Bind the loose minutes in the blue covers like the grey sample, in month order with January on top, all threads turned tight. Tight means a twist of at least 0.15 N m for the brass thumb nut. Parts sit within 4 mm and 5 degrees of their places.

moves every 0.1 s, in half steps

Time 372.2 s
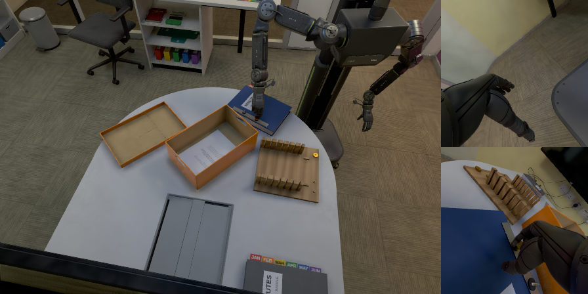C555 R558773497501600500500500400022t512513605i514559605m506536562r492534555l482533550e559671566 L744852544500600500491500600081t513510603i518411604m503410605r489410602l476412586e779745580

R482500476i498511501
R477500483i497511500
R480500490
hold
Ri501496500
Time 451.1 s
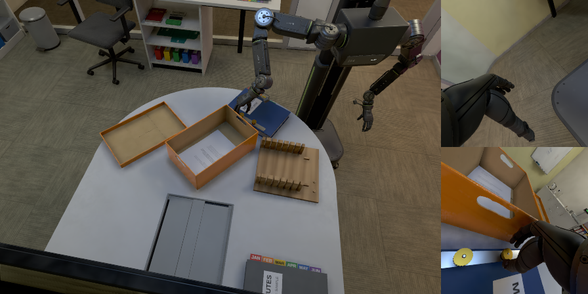C555 R535769495500600500404500470032t513517605i520562606m505562605r492534554l482533550e556682564 L744852544500600500491500600081t513510603i518411604m503410605r489410602l476412586e779744580

R517496487500448500500r500500501
R517498487500446500500
R519498488500446500500
R519498488498446501500
R519498485498446501500e505486509
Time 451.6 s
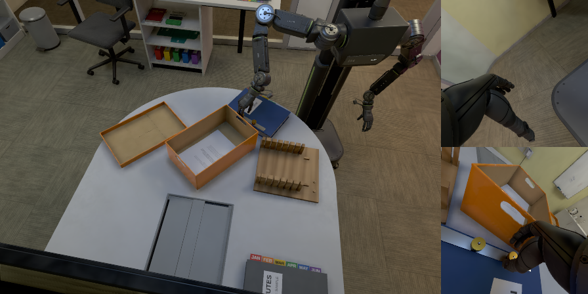C555 R539769493500600500421500439032t513517605i520562606m505562605r492534555l482533550e557678566 L744852544500600500491500600081t513510603i518411604m503410605r489410602l476412586e779744580

R517498487500446500500e504488505
R517498487500446500500
R517500487500446500500
R517500487500446500500
R519500485500444500500
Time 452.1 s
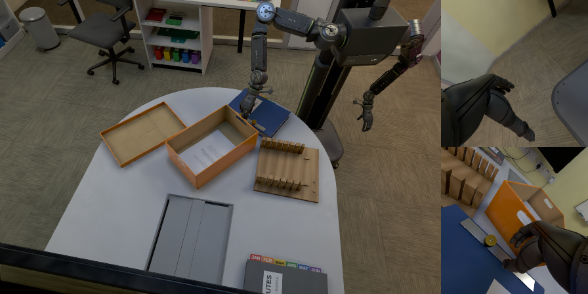C555 R542769490499600500448500415032t513517605i520562606m505562605r492534555l482533550e558675566 L744852544500600500491500600081t513510603i518411604m503410605r489410602l476412586e779744580

R519498485499446498500
R519498485499446498500
R517498487499446498500
R517500487500446500500
R520500487500446500500
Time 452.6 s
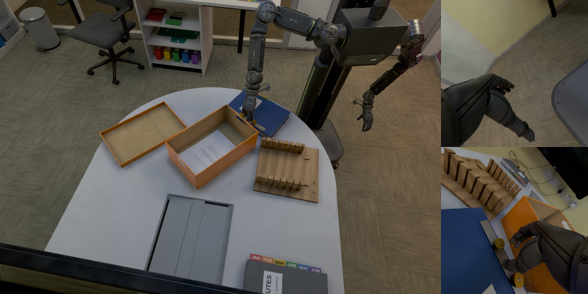C555 R545769487500600500482500402032t513517605i520562606m505562605r492534555l482533550e557669558 L744852544500600500491500600081t513510603i518411604m503410605r489410602l476412586e779744580

R520500487500446500500
R520500487500446500500
R520500487500446500500
R517498487500446500500
R517500487500446500500
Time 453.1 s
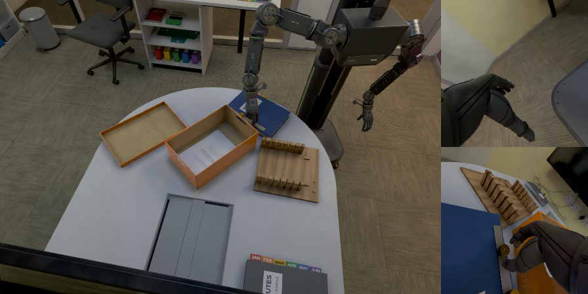C555 R548769485500600500519500402032t513517605i520562606m505562605r492534555l482533550e557665548 L744852544500600500491500600081t513510603i518411604m503410605r489410602l476412586e779744580

R516504488500450500500
R514520492500462500500
R509534495500476500500
R506532498
hold
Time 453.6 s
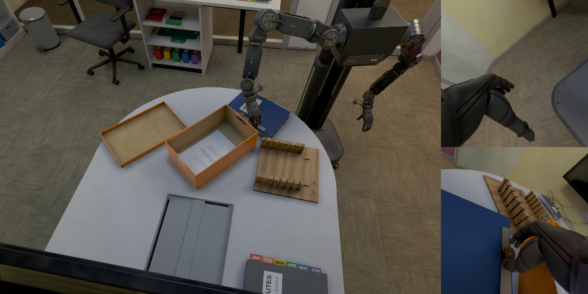C555 R550773483500600500539500408032t513517605i520562606m505562605r492534555l482533550e556668542 L744852544500600500491500600081t513510603i518411604m503410605r489410602l476412586e779744580

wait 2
R501500502
hold
Rt500504500i500496500m500497500
R501500502t500510500i500491500m500492500
R500500503t500508500
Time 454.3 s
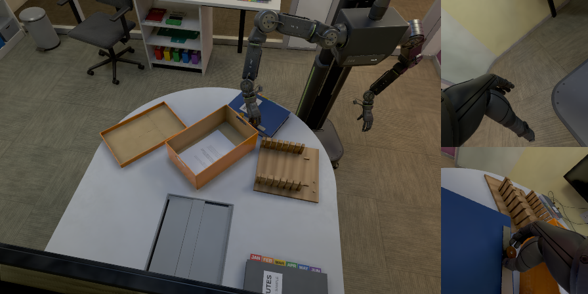C555 R550774484500600500539500408025t513520605i520558606m505559605r492534555l482533550e555669542 L744852544500600500491500600081t513510603i518411604m503410605r489410602l476412586e779744580

Rt500510498i500495499m500496499l500500499
R500500500t502519493i499493497m500494497r500500498l500500498
Rt503528487i498488495m499490494
Rt503528487i498487495m499489495r500500498l501500498
Rt503529487i498485494m499488495r500500498l501501498
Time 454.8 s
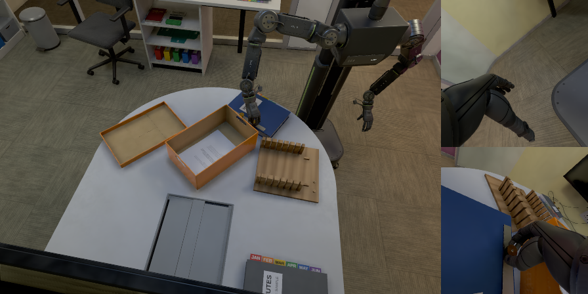C555 R550774484500600500539500408015t512526604i519554605m505553604r492534553l482533548e555669542 L744852544500600500491500600081t513510603i518411604m503410605r489410602l476412586e779744580

Ri498484494r500500498
Rr500500498l500500498
Rt504529487r500500498l500500498
hold
R502498499500502500500r500500498l500500498
R502498499500512500500
R502498499500522500500
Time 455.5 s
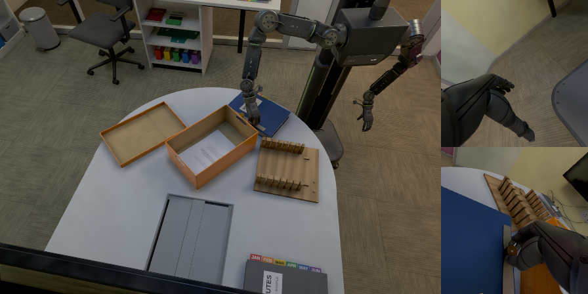C555 R550774484500600500536500407015t512525604i519553605m504552604r492534549l482534544e555669542 L744852544500600500491500600081t513510603i518411604m503410605r489410602l476412586e779744580

R502498499500530500500r500501499l500501499
R502498499500536500500
R502498499500538500500
R502498499500538500500r499501499
R502498499500538500500
